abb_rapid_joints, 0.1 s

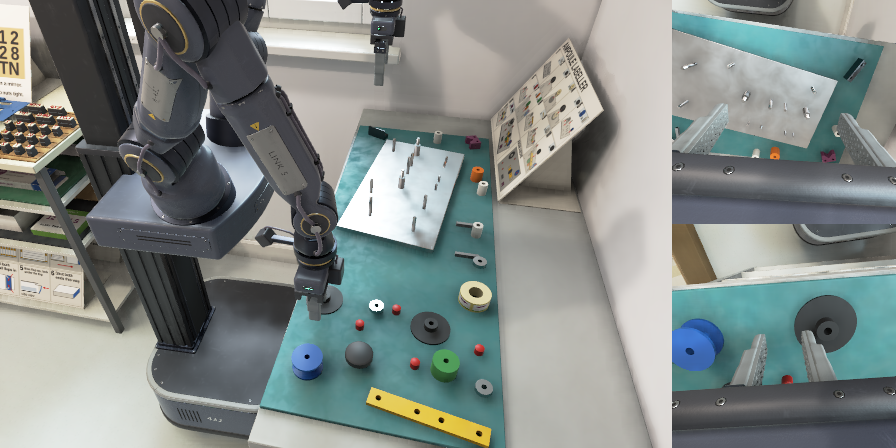R joints 13 30 -10 125 -39 23 17, 340 -304 52, 0 0 -100, 4 100 0, 35. L joints -10 11 3 106 -22 69 21, 397 202 283, 0 0 -100, 0 100 0, 110. Torso joints 530. Base. Camera 461 -833 714, -12 74 -66, 99 16 0
T_ROB_R: MoveAbsJ [12.5,29.8,-9.7,125.4,-38.6,22.5,17.1], vmax, fine, tool0;
T_ROB_R: g_MoveTo 34.6;
T_ROB_L: MoveAbsJ [-9.5,10.7,2.5,105.6,-21.5,69.4,20.7], vmax, fine, tool0;
T_ROB_L: g_MoveTo 110.0;
Set_torso [530.0];
Set_base [0.0,0.0,0.0];

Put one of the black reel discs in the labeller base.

Set_base [0.1,0.0,0.0];
